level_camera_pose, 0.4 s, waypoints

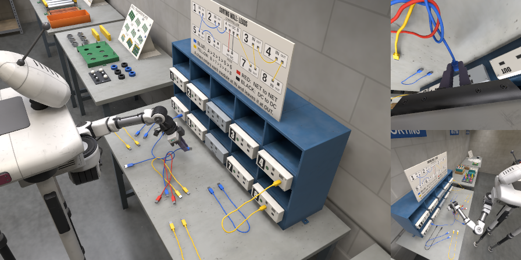R -48 1072 1220, 50 87 0, 0 0 100, 14. Base. Camera 1173, 0 62 78, 100 0 0
R488768555550587500500500600014 B500500500

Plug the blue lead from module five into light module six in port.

R481768580546586520460500591000
